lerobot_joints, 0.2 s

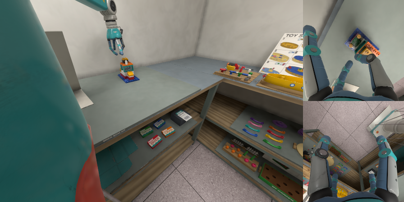R joints 72 73 -47 99 -83 107 133, 456 -360 300, 0 0 -100, 1 100 0, 126, tips 0 -73 123, 72 0 123, 0 72 123, -72 0 123. L joints 59 89 -76 46 -67 76 -42, 399 743 164, 8 0 -100, 98 -17 8, 10, tips 0 12 123, 95 0 109, 0 -11 122, -95 0 109. Torso joints 464. Base. Head 52 34. Camera 131 69 275, 51 65 -57, 78 -62 0
{"right_j1.pos": 72.1, "right_j2.pos": 72.8, "right_j3.pos": -46.9, "right_j4.pos": 98.5, "right_j5.pos": -83.3, "right_j6.pos": 107.3, "right_j7.pos": 133.4, "right_grip.pos": 100, "right_thumb_x.pos": 0.0, "right_thumb_y.pos": -72.6, "right_thumb_z.pos": 123.2, "right_index_x.pos": 72.4, "right_index_y.pos": 0.0, "right_index_z.pos": 123.3, "right_middle_x.pos": 0.0, "right_middle_y.pos": 72.5, "right_middle_z.pos": 123.2, "right_ring_x.pos": -72.5, "right_ring_y.pos": 0.0, "right_ring_z.pos": 123.2, "left_j1.pos": 59.2, "left_j2.pos": 89.1, "left_j3.pos": -76.4, "left_j4.pos": 46.2, "left_j5.pos": -67.1, "left_j6.pos": 75.7, "left_j7.pos": -41.5, "left_grip.pos": 8, "left_thumb_x.pos": 0.0, "left_thumb_y.pos": 12.2, "left_thumb_z.pos": 122.8, "left_index_x.pos": 94.8, "left_index_y.pos": 0.0, "left_index_z.pos": 109.4, "left_middle_x.pos": 0.0, "left_middle_y.pos": -11.5, "left_middle_z.pos": 122.5, "left_ring_x.pos": -94.8, "left_ring_y.pos": 0.0, "left_ring_z.pos": 109.4, "t1.pos": 464.5, "forward.pos": 0.0, "left.pos": 0.0, "turn_left.pos": 0.0, "pan.pos": 51.6, "tilt.pos": 34.5}

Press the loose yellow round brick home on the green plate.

{"right_j1.pos": 72.1, "right_j2.pos": 72.8, "right_j3.pos": -46.9, "right_j4.pos": 98.5, "right_j5.pos": -83.3, "right_j6.pos": 107.3, "right_j7.pos": 133.4, "right_grip.pos": 100, "right_thumb_x.pos": 0.0, "right_thumb_y.pos": -72.5, "right_thumb_z.pos": 123.2, "right_index_x.pos": 72.3, "right_index_y.pos": 0.0, "right_index_z.pos": 123.3, "right_middle_x.pos": 0.0, "right_middle_y.pos": 72.3, "right_middle_z.pos": 123.3, "right_ring_x.pos": -72.3, "right_ring_y.pos": 0.0, "right_ring_z.pos": 123.3, "left_j1.pos": 51.5, "left_j2.pos": 87.6, "left_j3.pos": -74.2, "left_j4.pos": 43.2, "left_j5.pos": -60.4, "left_j6.pos": 69.5, "left_j7.pos": -51.1, "left_grip.pos": 3, "left_thumb_x.pos": 0.0, "left_thumb_y.pos": 7.6, "left_thumb_z.pos": 122.7, "left_index_x.pos": 96.2, "left_index_y.pos": 0.0, "left_index_z.pos": 108.2, "left_middle_x.pos": 0.0, "left_middle_y.pos": -8.3, "left_middle_z.pos": 122.8, "left_ring_x.pos": -96.2, "left_ring_y.pos": 0.0, "left_ring_z.pos": 108.2, "t1.pos": 464.4, "forward.pos": -0.2, "left.pos": 0.0, "turn_left.pos": 0.0, "pan.pos": 51.5, "tilt.pos": 34.5}
